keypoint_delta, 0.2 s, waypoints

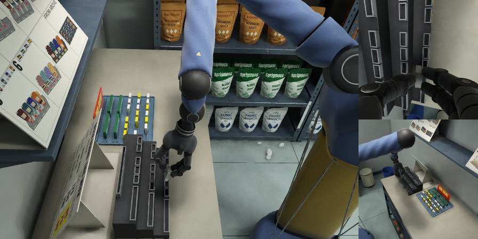R 7 871 644, -23 97 -10, 97 23 0, 8, tips 0 -15 176, 15 15 178, -15 15 178. Base. Camera 1037, 3 70 71, 100 -5 0

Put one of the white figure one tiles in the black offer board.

R504542480504501498489498498t500507497i500495498m500495498 B500500500
